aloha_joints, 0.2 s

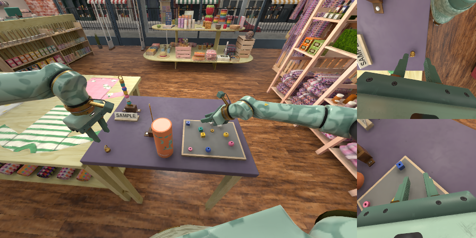R joints 74 66 -90 107 -120 35 1, 525 -258 1035, 57 44 -70, 61 -79 0, 33. L joints 111 40 -111 102 -106 93 -90, 460 198 1114, -1 0 -100, -87 49 1, 38. Torso joints 431. Base. Camera 117 -19 1472, 70 -16 -70, -23 -97 0
[1.931, 0.706, -1.941, 1.781, -1.856, 1.628, -1.565, 0.35, 1.290, 1.157, -1.578, 1.872, -2.086, 0.605, 0.022, 0.30, 0.431, 0.000, 0.000, 0.000]

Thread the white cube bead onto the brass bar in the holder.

[1.930, 0.706, -1.941, 1.780, -1.856, 1.628, -1.565, 0.35, 1.260, 1.206, -1.572, 1.850, -2.057, 0.565, 0.008, 0.30, 0.431, 0.000, 0.000, 0.000]
